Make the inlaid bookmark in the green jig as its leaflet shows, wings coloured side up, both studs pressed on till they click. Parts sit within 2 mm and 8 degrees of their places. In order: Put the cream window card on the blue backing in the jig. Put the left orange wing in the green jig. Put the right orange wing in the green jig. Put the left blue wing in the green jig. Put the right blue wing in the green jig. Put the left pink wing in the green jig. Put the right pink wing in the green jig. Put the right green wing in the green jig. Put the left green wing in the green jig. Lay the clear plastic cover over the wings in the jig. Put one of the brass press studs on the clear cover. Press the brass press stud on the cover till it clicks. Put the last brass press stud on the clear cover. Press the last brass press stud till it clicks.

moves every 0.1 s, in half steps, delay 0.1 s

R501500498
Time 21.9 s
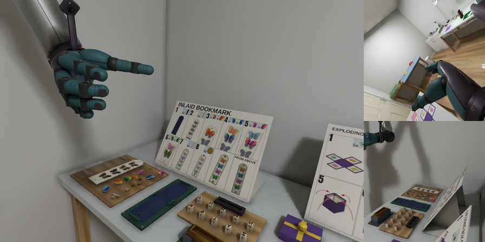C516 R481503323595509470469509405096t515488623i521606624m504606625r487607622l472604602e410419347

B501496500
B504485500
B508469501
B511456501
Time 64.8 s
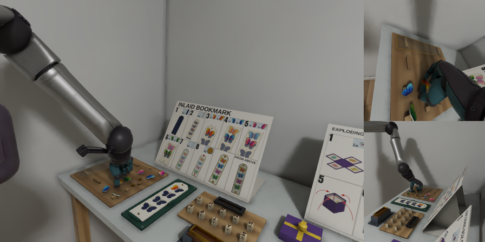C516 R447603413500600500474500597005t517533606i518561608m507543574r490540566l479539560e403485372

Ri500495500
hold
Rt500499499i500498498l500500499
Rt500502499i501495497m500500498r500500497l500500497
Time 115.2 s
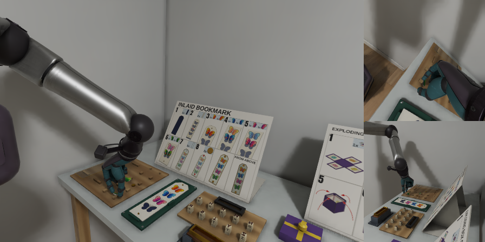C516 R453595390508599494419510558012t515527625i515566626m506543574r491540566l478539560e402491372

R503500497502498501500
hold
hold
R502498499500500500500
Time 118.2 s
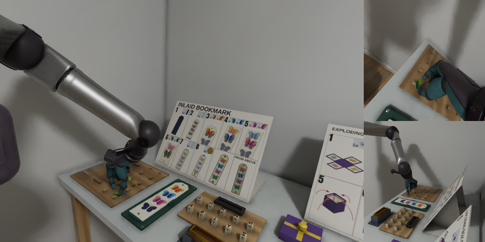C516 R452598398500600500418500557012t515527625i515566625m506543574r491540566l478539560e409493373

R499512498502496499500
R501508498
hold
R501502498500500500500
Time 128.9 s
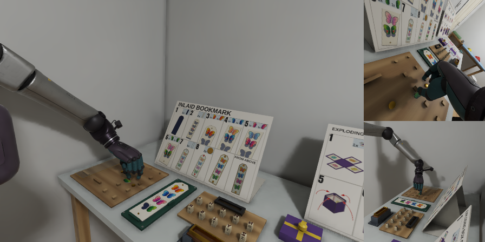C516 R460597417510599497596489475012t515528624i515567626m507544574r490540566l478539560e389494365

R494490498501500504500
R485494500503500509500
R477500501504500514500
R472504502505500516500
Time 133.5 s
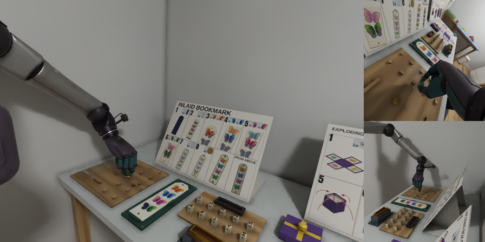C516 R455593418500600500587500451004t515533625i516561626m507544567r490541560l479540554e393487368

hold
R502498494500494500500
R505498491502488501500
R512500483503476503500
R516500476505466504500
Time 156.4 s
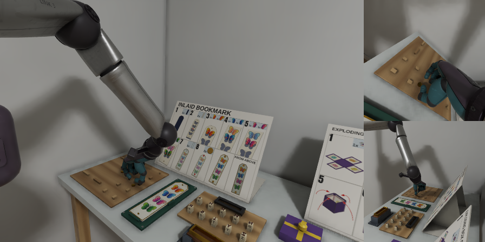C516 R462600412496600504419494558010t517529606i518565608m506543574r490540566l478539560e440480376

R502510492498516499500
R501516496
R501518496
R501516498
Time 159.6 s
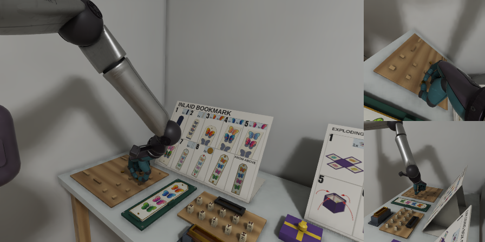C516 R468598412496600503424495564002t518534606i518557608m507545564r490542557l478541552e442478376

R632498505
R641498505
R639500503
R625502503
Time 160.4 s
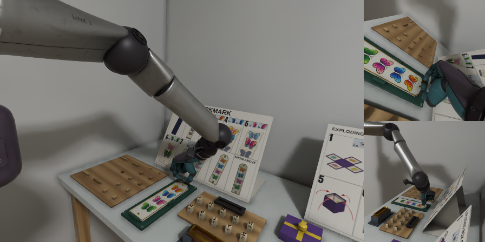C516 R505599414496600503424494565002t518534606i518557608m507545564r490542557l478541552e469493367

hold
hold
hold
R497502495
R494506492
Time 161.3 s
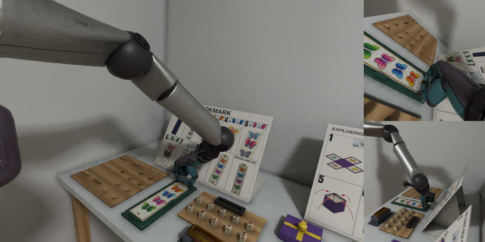C516 R506602413496600504424495565002t518534606i518557608m507545564r490542557l478541552e471496366

Rt500501500i500499500
R499502498t500499500i500501500
Rt500496502i499503500
Rt500496500i499504500
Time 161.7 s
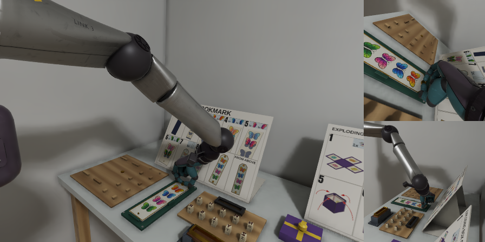C516 R506602413496600504424495565003t517533606i518558608m507545564r490542557l478541552e471496365

hold
Rt500500499i500503500m500499505r500499504l500500503
Rt500501500m500500506l500499503
Rm500500506
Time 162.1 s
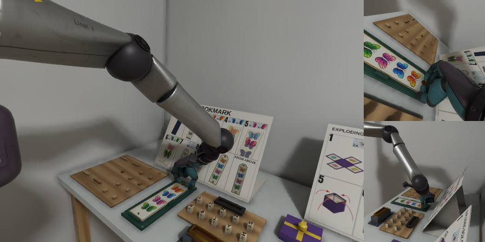C516 R506603413496600504424495565007t517531606i518562608m507544568r490541560l478541554e471496365

Rm500500505r500500502l501498503
Rm500499504r500500502l501498503
Rr500500502l501499503
Rm500500502r500500502
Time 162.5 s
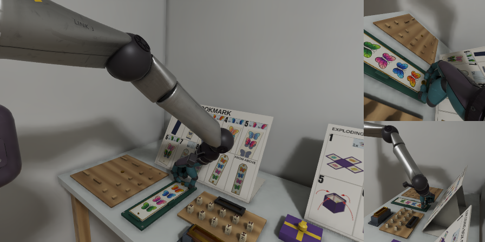C516 R506603413496600504424495565007t517531606i518563608m507543573r490541563l479538557e471496365

Rr500500502l500500502
Rr500500502
hold
R501490498505500506500r500499501
R498484499509500511500r500499501
R487480509517500520500
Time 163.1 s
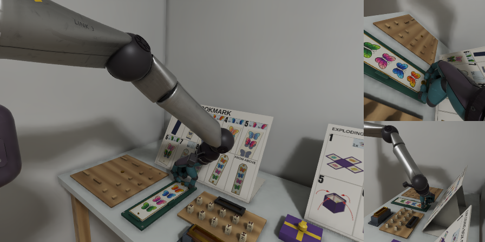C516 R506602413495600505424493565007t517531606i518563608m507543574r490541566l478538559e471496365

R471482518523500528500
R461484526526500531500
R461486526526500531500
R471494518
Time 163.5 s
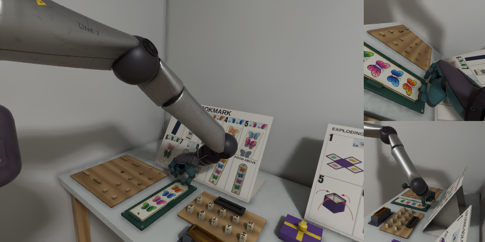C516 R501599416481597516426475563007t517531606i518563608m507543574r490540566l478538559e475498363

R483506509511500512500
R493514504
R496518501
R499518498
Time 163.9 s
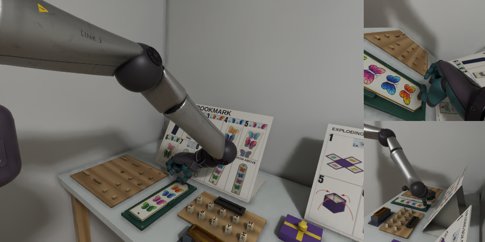C516 R498599419474594522428466561007t518531606i518563608m507543574r490540566l478538559e477502360

R497520497
hold
R496516499
R496508499
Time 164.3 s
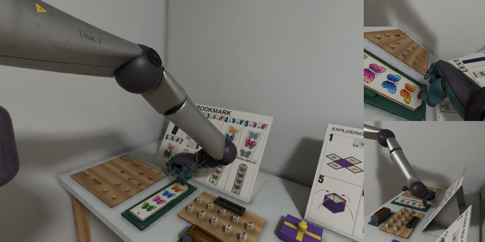C516 R499600419475594522428467561006t518532605i518563608m507543574r490540566l478538559e477502360

R496498499
R494492498t499498502
R496486499
R497486497
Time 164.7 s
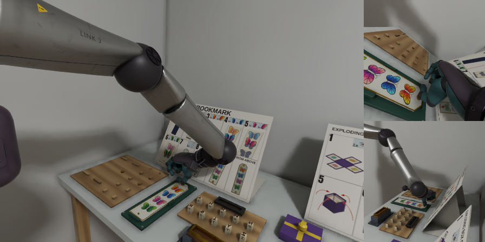C516 R498599419475594522428467561007t517531607i518563608m507543574r490540566l478538559e477501361

hold
Rt500500499
Rt500501499
hold
hold
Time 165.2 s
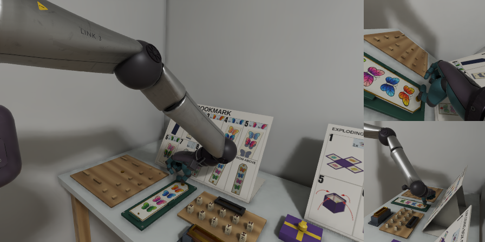C516 R498598419474594522429466561007t517531606i518563608m507543574r490540566l478538559e477500361

R487498502498500499500t500498500i499502500
R470498508497500497500
R442498518494500494500
R415498526493500489500
R391500534490500486500
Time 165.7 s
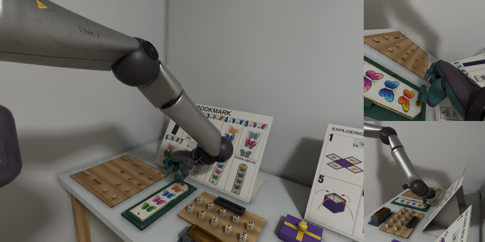C516 R494598420475595521428467562009t517530606i517565608m507544574r490540566l478538559e474498363

R378500538488500484500
R371500540486500483500
R367498539486500483500
R366498541486500483500
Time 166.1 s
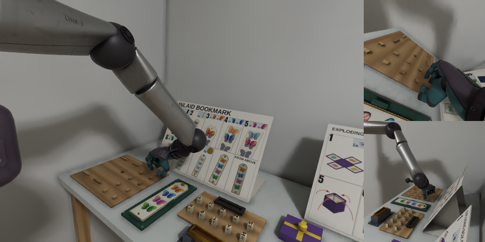C516 R474598426484598514426478564010t517529606i517565608m507544574r490540566l478538559e454488373

R369498539486500483500
R380502536488500486500
R396504531490500486500
R425506521492500491500
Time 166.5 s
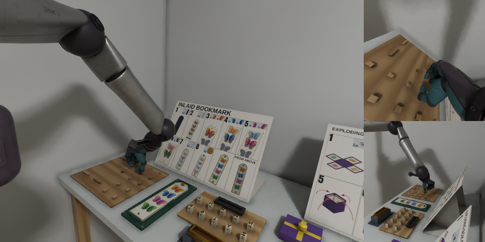C516 R454599433492599507425490565010t517529606i517565608m507544574r490540566l478538559e437483376

R452504513495500494500
R477502506
hold
hold
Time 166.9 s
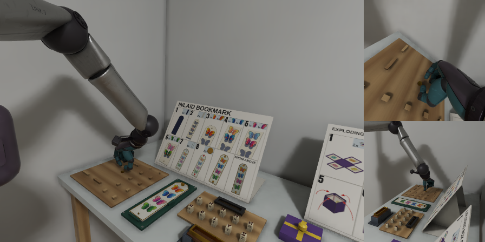C516 R447600435496600504424494565010t517529606i517565608m507544574r490540566l478538559e432483377

hold
hold
R501500496
R502504494
R502512494
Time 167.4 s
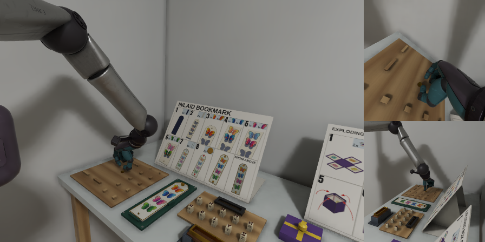C516 R446600435496600504424494565010t517529606i517565608m507544574r490540566l478538559e432483377

R502518494
R501520496
R501518496
R501514498
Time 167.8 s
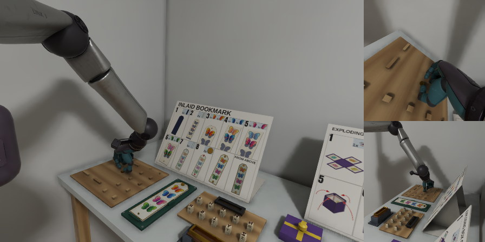C516 R447603434496600504424494565010t517529606i517565608m507544574r490540566l478538559e433485376

R501510498501500498500
R501506498
R501504498
hold
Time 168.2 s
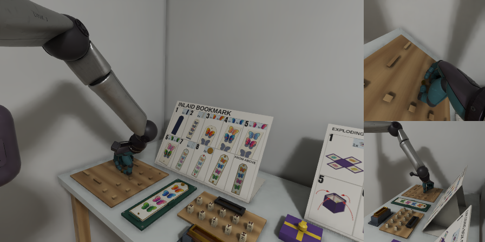C516 R447605434496600504424495565010t517529606i517565608m507544574r490540566l478538559e433487376

Rt500505500i501494500
hold
Ri501494499
Ri500496499
Rt500498500i500499500
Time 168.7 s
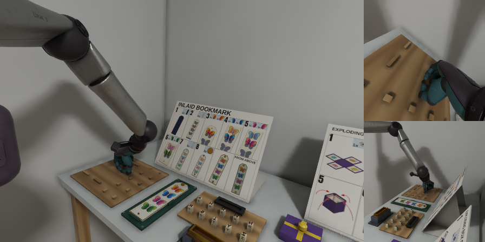C516 R447605435497600504424495565003t517534606i518559608m507544574r490540566l478538559e433487376

Rt500499499i500498499m500500499r500500499l501501499
Rt501501499i501497498m500500497r500500497l501501497
R501494496
R501484498t501503499i501496499m500500497r500500497l500500497
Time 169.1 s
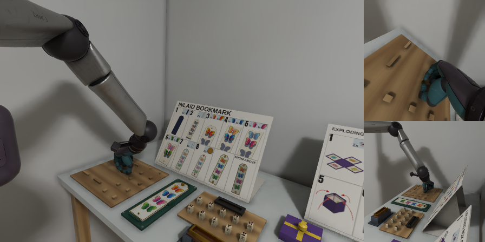C516 R447605435497600504424495565002t518533606i519558607m507544572r490540564l479539557e433487376

R501468498t500502499m500500497r500500497l500500498
R501454498i500496499m500500497l500500498e485470502
R501458498t499503498i500495498m500500497r500500497l501501498
Rm500500497l501501498
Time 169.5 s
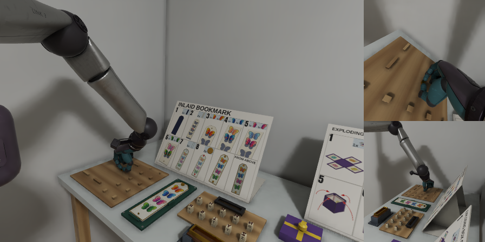C516 R446600434496600504424495565002t518534606i519557608m507544569r490540561l479539555e431483377

Rt500503498m500500497r500501498l500501498
hold
Rm500501498r500501499l500501499
hold
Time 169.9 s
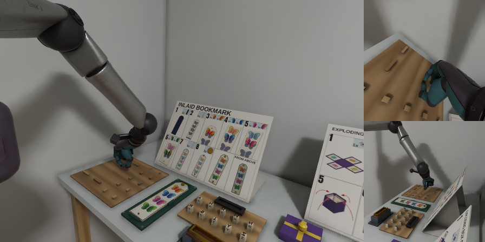C516 R446598434496600504424495565001t517534606i518557608m507544565r490541559l479541553e431482377

R501498496r500501499
R507498485
R515498471
R528498444
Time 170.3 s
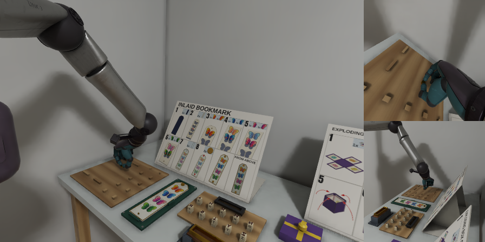C516 R447598433497600504424495565002t517534606i518557608m507545564r490542558l479541552e431481377

R540498418
R551500396
R557498383499500502500
R559500376
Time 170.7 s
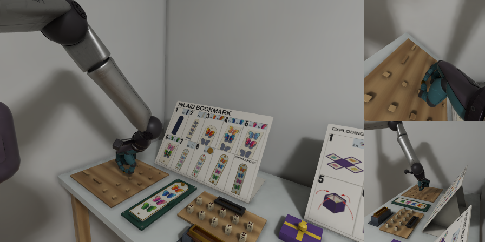C516 R453598421497600504424495565002t517534606i518557608m507545564r490542558l479541552e433478376

R560500374
R560500374
R560500372
R560500374
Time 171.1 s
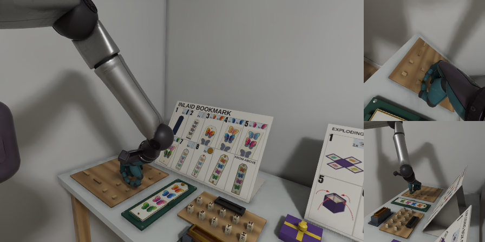C516 R463598399496600504424494565002t517534606i518557608m507545564r490542558l479541552e442475375

R559500376
R552504391
R543508409
R530510438
